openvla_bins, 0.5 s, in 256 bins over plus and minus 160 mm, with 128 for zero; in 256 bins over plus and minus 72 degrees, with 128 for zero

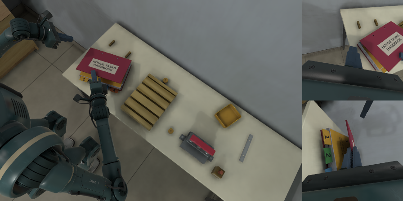R -262 -122 949, -27 -83 49, 13 -54 -83, 4. L -374 -284 957, 58 -6 81, 46 84 -27, 0. Base. Camera 1755, 6 -33 -94

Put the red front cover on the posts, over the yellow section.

127 131 135 128 128 128 0 128 128 128 128 128 128 1 128 128 128
